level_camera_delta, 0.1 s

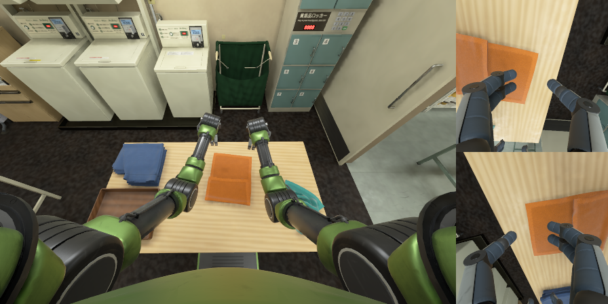R 140 779 552, 0 100 0, -17 0 -99, 50, tips 0 -34 145, 12 33 147, -12 33 146. L -80 778 581, 0 100 1, -2 -1 100, 50, tips 0 34 146, 12 -33 146, -12 -33 147. Base. Head 0 57. Camera 1781, 0 85 53, 100 0 0

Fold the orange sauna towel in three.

R500512499500500500501t500500500i500500500m500500500 L500512499500500500501t500500500i500500500m500500500 B500500500
